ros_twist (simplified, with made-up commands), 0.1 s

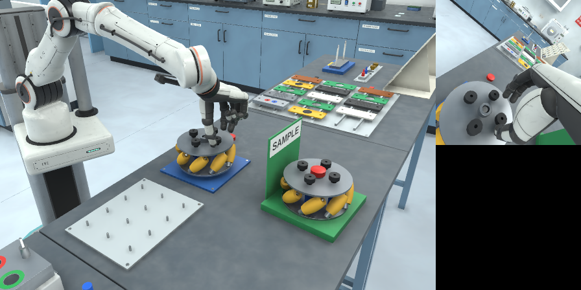R 569 398 119, -5 9 -99, -46 88 11, 63, tips 19 20 177, 34 104 178, 9 104 177, -14 57 94, -31 55 85. Camera 1399 -117 616, -75 45 -48, 53 85 -2

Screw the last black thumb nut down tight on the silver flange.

twist: {linear: {x: 0.000, y: 0.000, z: 0.000}, angular: {x: 0.00, y: 0.00, z: 0.00}}
gripper: {position: 0.060}
thumb: {thumb_x: 0.003, thumb_y: 0.016, thumb_z: 0.002}
index: {index_x: 0.000, index_y: 0.000, index_z: 0.000}
middle: {middle_x: 0.000, middle_y: 0.000, middle_z: 0.000}
ring: {ring_x: 0.000, ring_y: 0.000, ring_z: 0.000}
little: {little_x: 0.000, little_y: 0.000, little_z: 0.000}
